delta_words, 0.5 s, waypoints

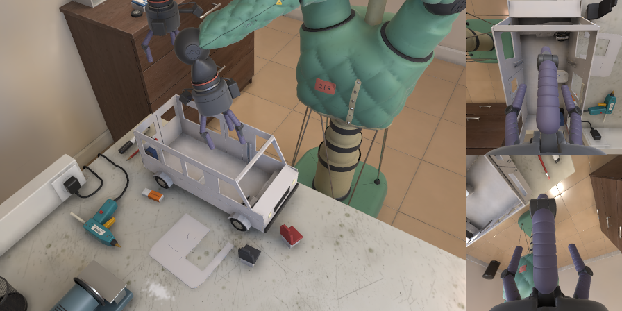R -198 596 928, 0 100 0, -83 0 56, 102. L -38 670 672, 27 95 -18, -13 -15 -98, 78. Camera 874, -3 74 67, 100 4 0

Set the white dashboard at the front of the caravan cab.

R right 0 open 1 L left 17 up 80 away 11 tipaway 3 tipleft 5 open 14
